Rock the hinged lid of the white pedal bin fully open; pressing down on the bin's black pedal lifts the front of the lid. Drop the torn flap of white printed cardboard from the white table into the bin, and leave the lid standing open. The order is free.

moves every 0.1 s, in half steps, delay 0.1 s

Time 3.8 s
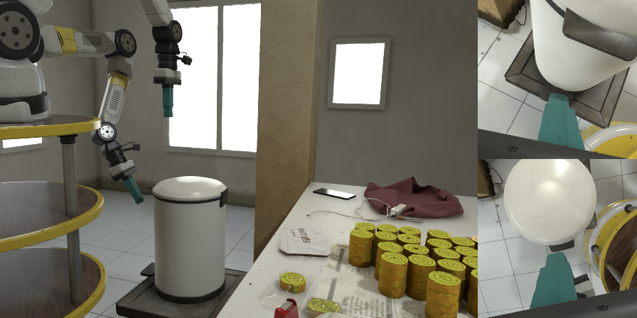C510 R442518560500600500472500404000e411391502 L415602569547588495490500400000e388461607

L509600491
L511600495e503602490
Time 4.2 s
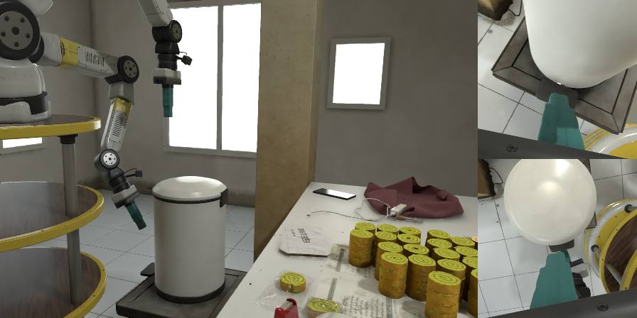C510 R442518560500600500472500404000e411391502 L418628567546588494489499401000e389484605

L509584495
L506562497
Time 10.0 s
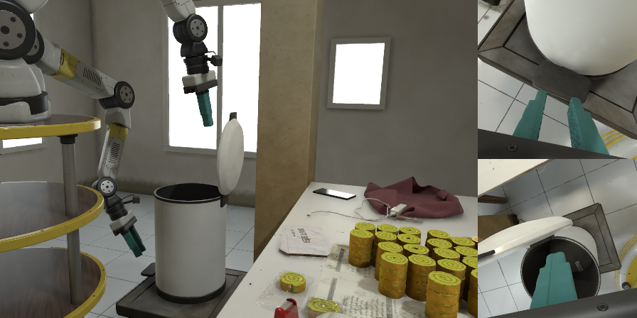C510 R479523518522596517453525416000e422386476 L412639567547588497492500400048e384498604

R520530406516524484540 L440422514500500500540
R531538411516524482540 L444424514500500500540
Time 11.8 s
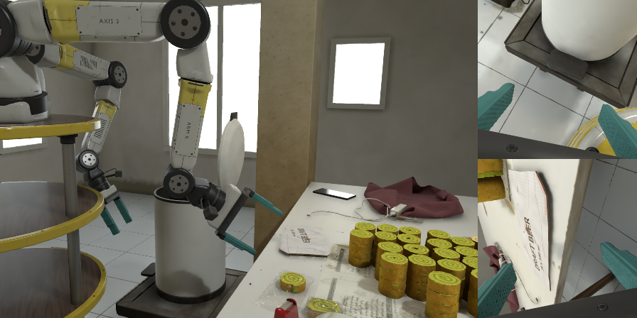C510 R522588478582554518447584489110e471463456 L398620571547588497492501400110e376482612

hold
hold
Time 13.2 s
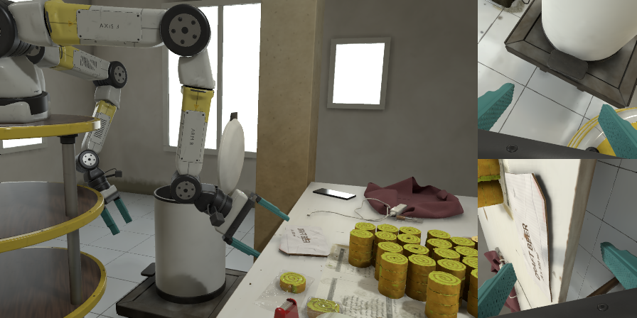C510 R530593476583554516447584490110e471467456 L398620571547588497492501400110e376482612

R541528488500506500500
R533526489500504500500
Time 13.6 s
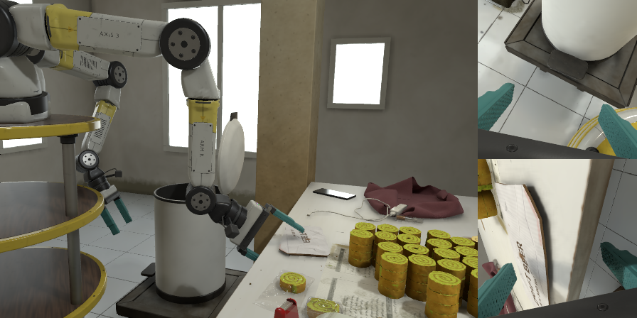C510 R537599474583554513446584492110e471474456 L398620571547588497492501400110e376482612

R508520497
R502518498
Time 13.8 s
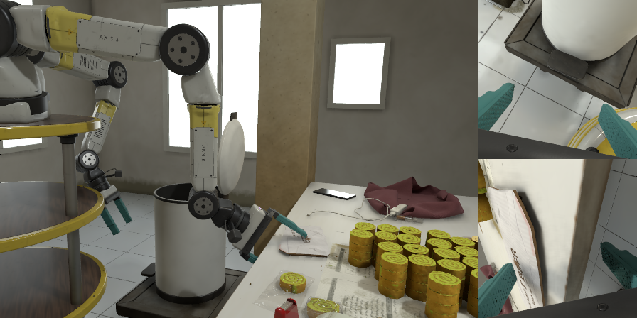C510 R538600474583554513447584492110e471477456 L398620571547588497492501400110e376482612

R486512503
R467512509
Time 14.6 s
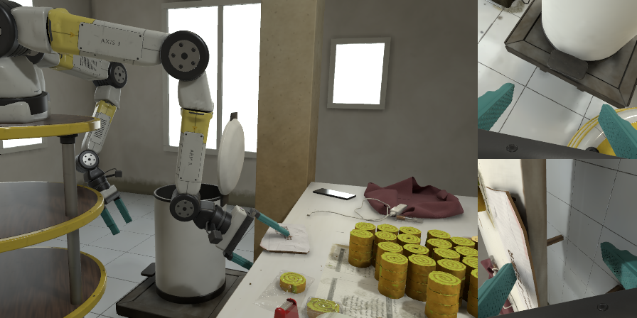C510 R525601479585552513449586492110e470478460 L398620571547588497492501400110e376482612

R473492509
R487476505500500502481
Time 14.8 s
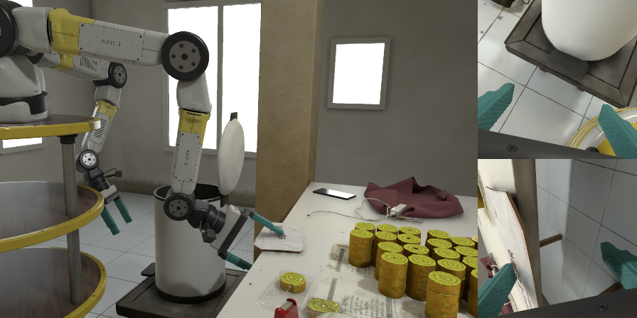C510 R522600480584553513448585492110e470477461 L398620571547588497492501400110e376482612

R498468500503500488500
R500472498506500477460 L498498498
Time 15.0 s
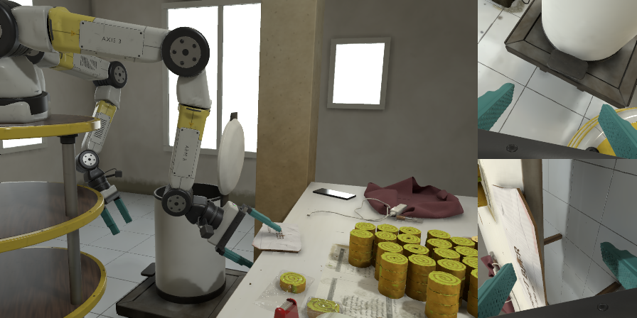C510 R522597480586549513451587493110e470476460 L398620571547588497492501400110e376482612

R498476498509500469500
R498474500510500465460
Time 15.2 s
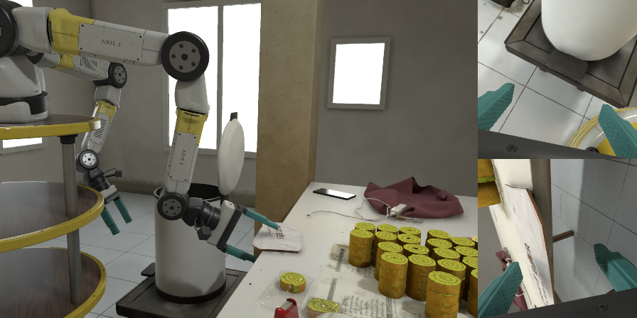C510 R522594480592536515464593497061e470481460 L398620571547588497492501400110e376482612

R498472500510502463478
R498474500510502465487
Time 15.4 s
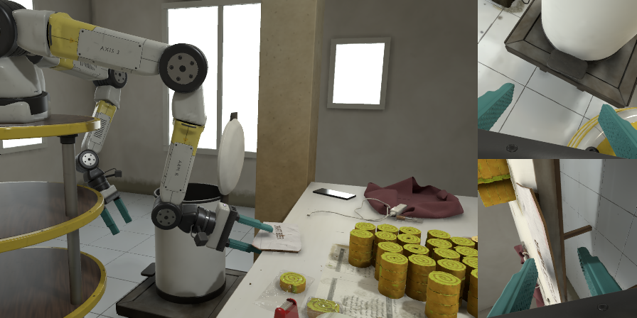C510 R522591480595526515474597499050e469487459 L398620571547588497492501400110e376482612

R498480498507500471500
R498484498506500479500
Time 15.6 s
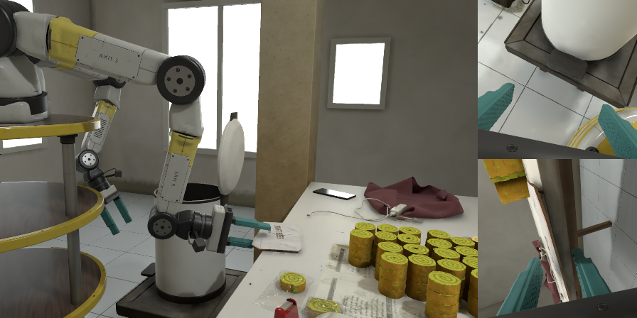C510 R522589480598512515487599502040e467493459 L398620571547588497492501400110e376482612

hold
R498496500500500496500
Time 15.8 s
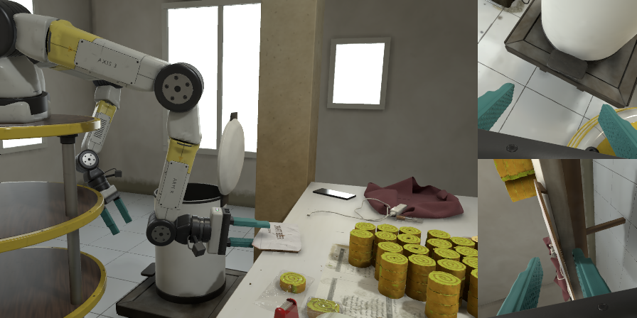C510 R521588480598510515489599504040e467495459 L398620571547588497492501400110e376482612

R498498500
hold
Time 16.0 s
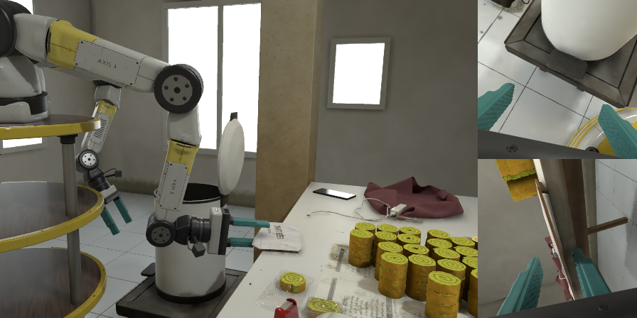C510 R521588480598509515490599503040e467496459 L398620571547588497492501400110e376482612

hold
hold
R498498498500500500460
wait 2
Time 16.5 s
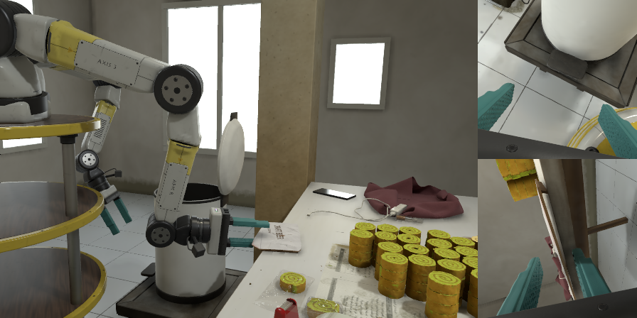C510 R521588480598509515490599503040e467496459 L398620571547588497492501400110e376482612

hold
hold
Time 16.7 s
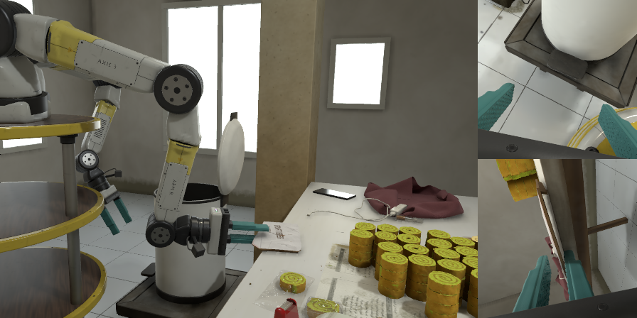C510 R521588480598509515490599503006e467495459 L398620571547588497492501400110e376482612

hold
R498490500
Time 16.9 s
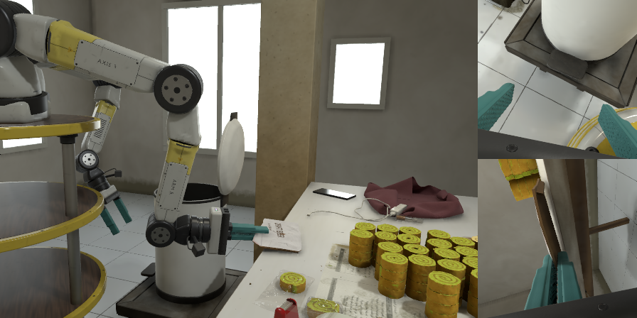C510 R521587480598508515491600502005e467496459 L398620571547588497492501400110e376482612

R498464500e510462505
R500446500
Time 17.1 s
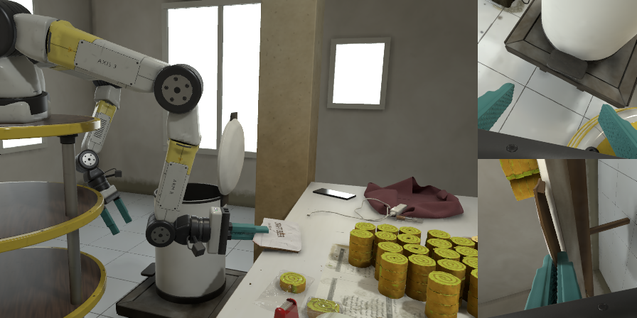C510 R521586480598509515490600503004e468492459 L398620571547588497492501400110e376482612

R500444500
R500458500
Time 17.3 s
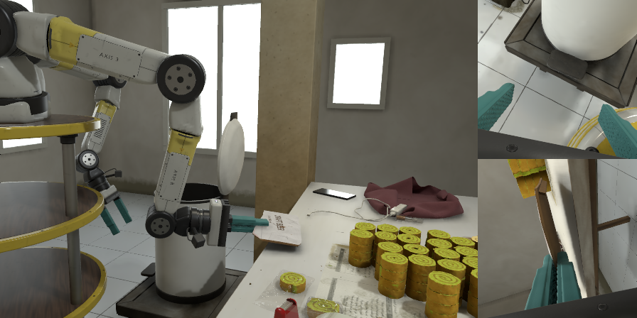C510 R521578480598510515490599503004e469485459 L398620571547588497492501400110e376482612

R500480498
hold
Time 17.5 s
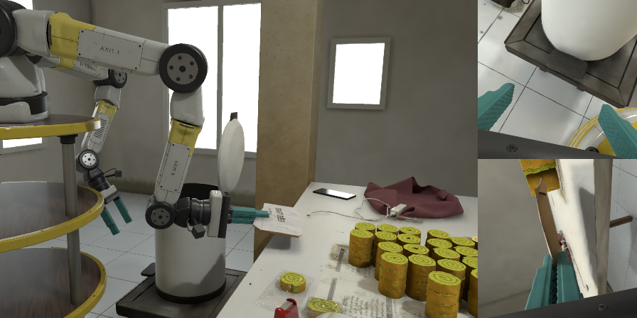C510 R521576480598510515490599503004e469483459 L398620571547588497492501400110e376482612

R498498500
R498498500
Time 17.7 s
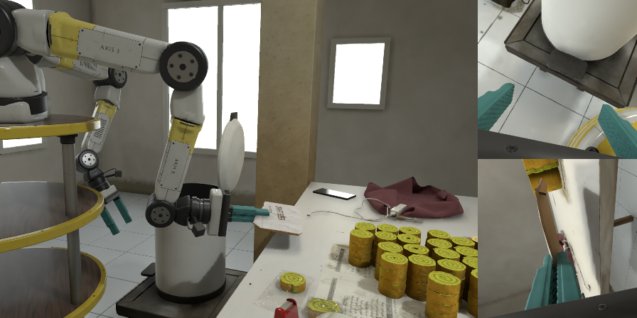C510 R521576480598509515490599503004e469483459 L398620571547588497492501400110e376482612

R492494499498496498500
R478488498492492495500
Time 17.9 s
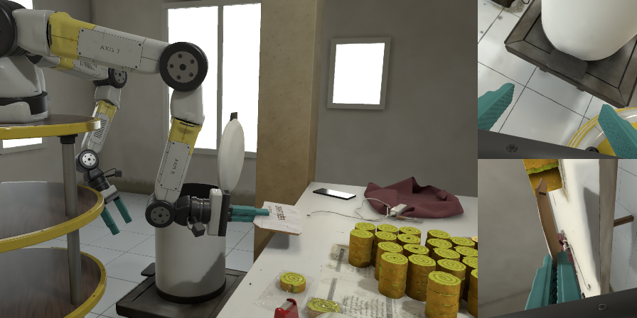C510 R521575480598509516490599503004e469483459 L398620571547588497492501400110e376482612

R464480498485486490500
R452474499479480486500
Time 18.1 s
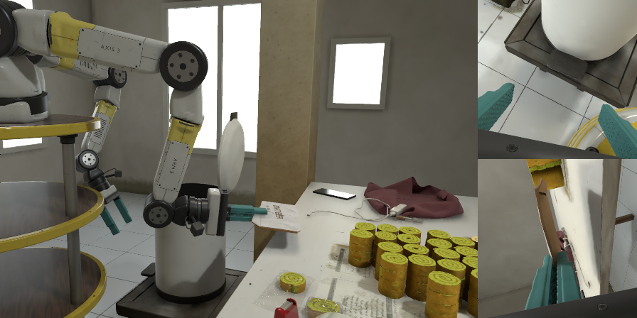C510 R517573480598507521494600496004e469483460 L398620571547588497492501400110e376482612

R444472496478476484500
R444470496478476484500
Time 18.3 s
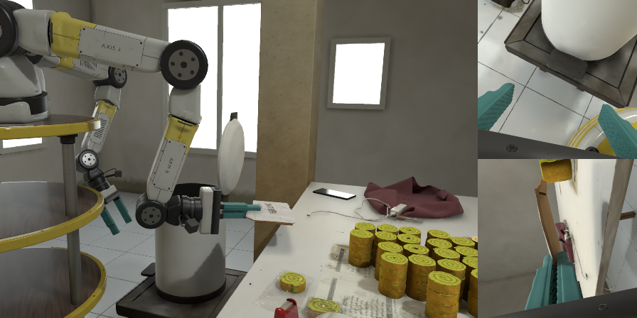C510 R512571480596505527498599489004e469483463 L398620571547588497492501400110e376482612

R444472498478476484500e501504468
R442472498478476484500e506500404
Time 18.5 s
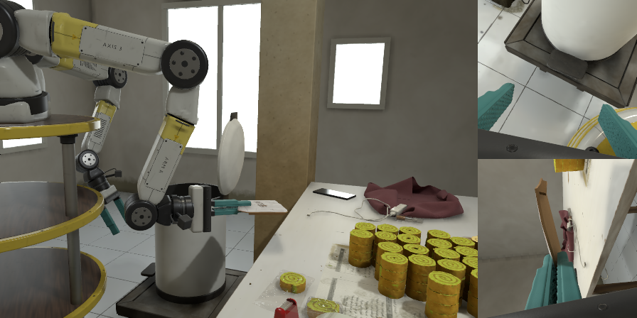C510 R506568480593502536505598481004e469483460 L398620571547588497492501400110e376482612

R442470496478476482500e503496394
R442468498478474482500e498492417
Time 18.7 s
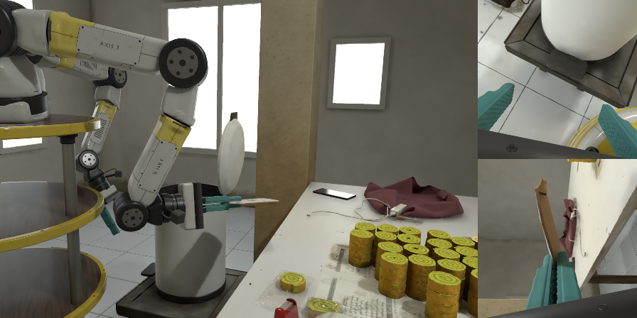C510 R500565479590500543513595473004e470483448 L398620571547588497492501400110e376482612

R442470498478474484500e498488439
R442472496478474484500e497484453
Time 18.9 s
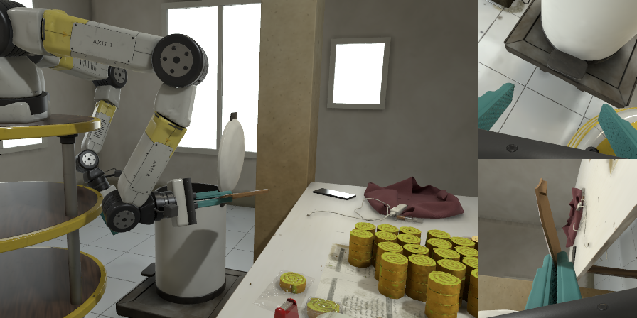C510 R492561479584499554524590464004e470482442 L398620571547588497492501400110e376482612

R442472498476474483500e498482460
R440474498476476483500e496478459
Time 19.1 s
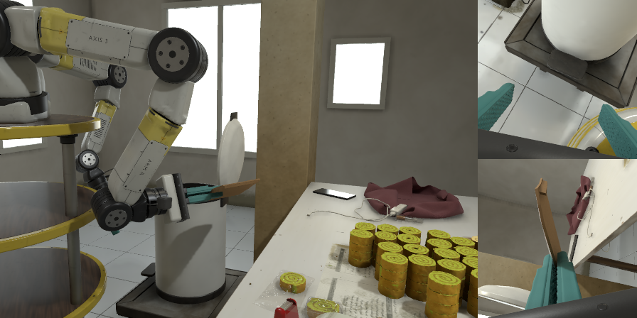C510 R487558479580499559530587460004e469479437 L398620571547588497492501400110e376482612

R440474498478476484500e496476457
R442474500478474484500e494470457
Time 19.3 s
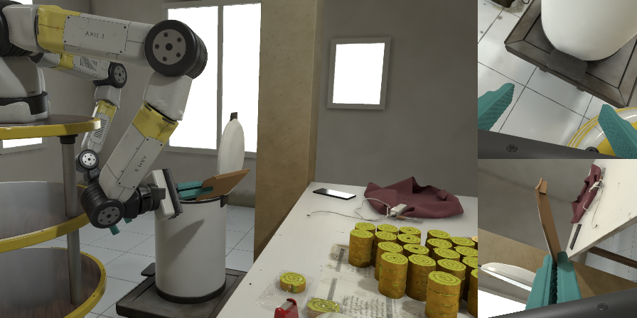C510 R480556479575500566539581455004e469477433 L398620571547588497492501400110e376482612

R447476509476474483500e494466459
R452476521476476481500e494462465
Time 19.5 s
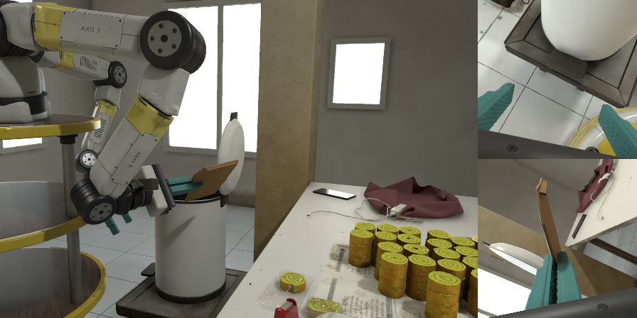C510 R474553479568502573548574452004e468473428 L398620571547588497492501400110e376482612

R458478536478478482500e495462473
R465480551478478480500e496462481
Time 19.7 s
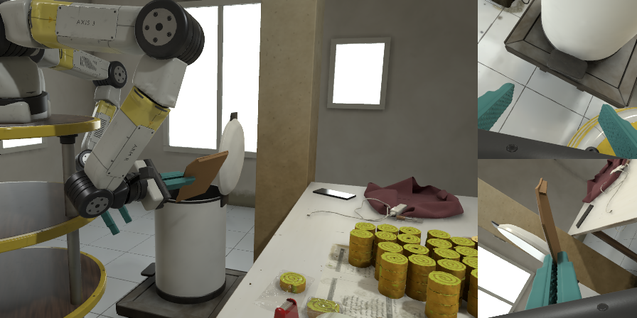C510 R468550483561505579559564450004e467469425 L398620571547588497492501400110e376482612

R471480565476478479500e501462506
R480482580476480477500
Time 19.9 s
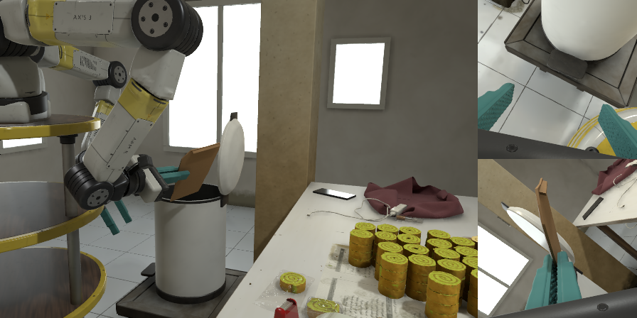C510 R465548488557507582566556450004e467465425 L398620571547588497492501400110e376482612

R486484595478480478500
R489484603478482478500
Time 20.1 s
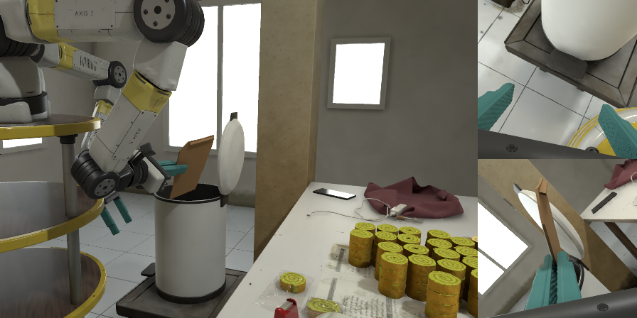C510 R464547498551510586574546451004e469462433 L398620571547588497492501400110e376482612

R491486606478484476500
R491486606478484476500e504458599
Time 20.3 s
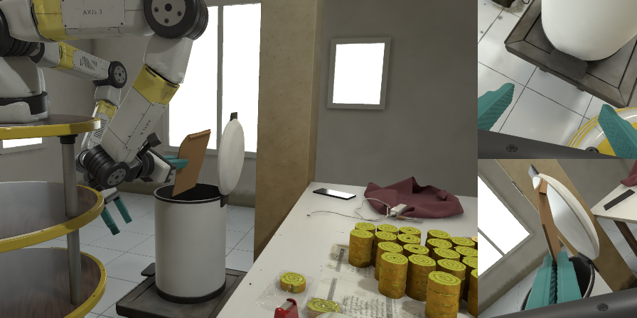C510 R463545510546513588581535453004e470458442 L398620571547588497492501400110e376482612

R493486606478482476500
R493488606476482475500
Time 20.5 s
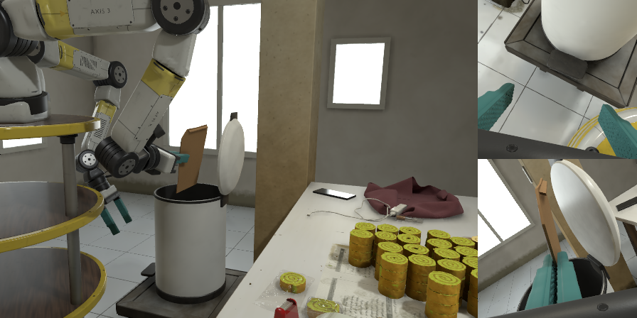C510 R462544522541516590587523456004e470453454 L398620571547588497492501400110e376482612

R492502598480486478500
R491524584484488482500
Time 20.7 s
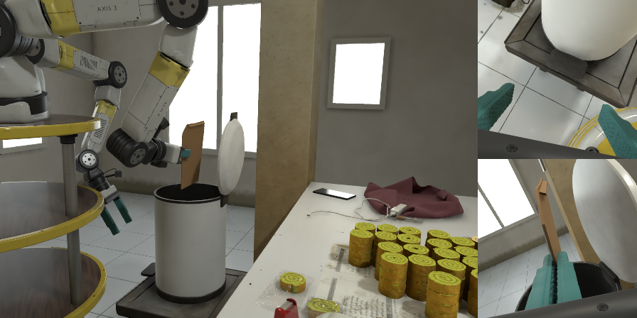C510 R461543536537520591592509461004e469449464 L398620571547588497492501400110e376482612

R492546561487492487500
R492560537493496493500
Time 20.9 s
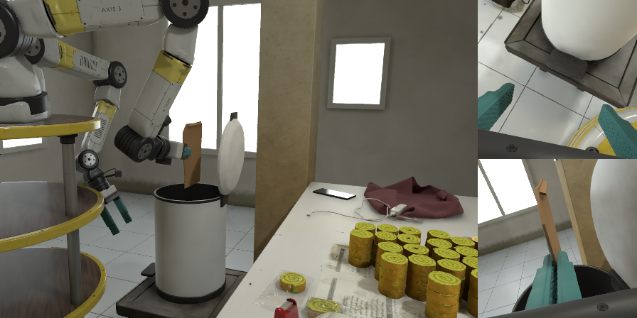C510 R461547543535522591593503464004e468451471 L398620571547588497492501400110e376482612

R494568519496498498500
R495570512e500570524
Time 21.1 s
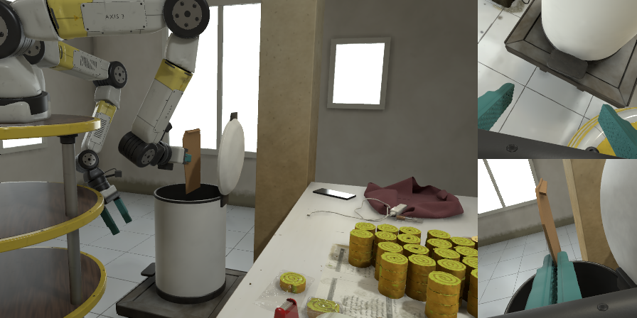C510 R460554546534524591594500465004e468459474 L398620571547588497492501400110e376482612

R493566505
R494558503
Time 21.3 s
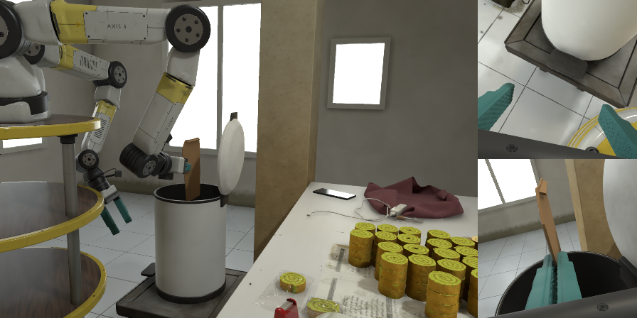C510 R459564548534524591594500465004e468466476 L398620571547588497492501400110e376482612

R496540502
R498516500
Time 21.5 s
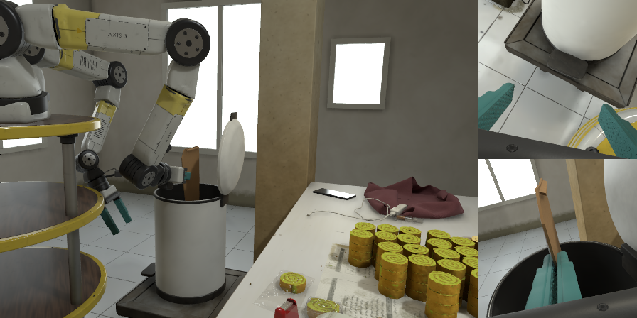C510 R459569548534524591594500465004e468471476 L398620571547588497492501400110e376482612

hold
hold
